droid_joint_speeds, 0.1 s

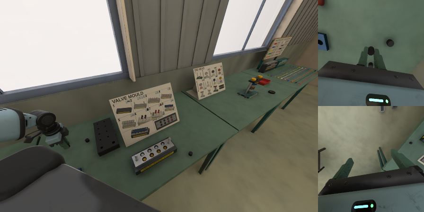R joints 140 75 -92 114 -67 115 -135, 344 -391 402, 0 0 -100, 0 100 0, 110. L joints 66 99 -83 95 93 -59 -45, 275 639 55, -1 0 -100, 64 77 0, 18. Torso joints 484. Base. Head 20 38. Camera 138 30 599, 74 27 -61, 34 -94 0

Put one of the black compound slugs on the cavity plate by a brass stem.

[0.00, -0.01, 0.00, 0.00, 0.00, 0.00, 0.01, 0.00, 0.02, 0.02, 0.29, 0.69, -0.27, -0.30, 0.75, 0.99, 0.000, 0.000, 0.000, 0.00, 0.00, 0.00]
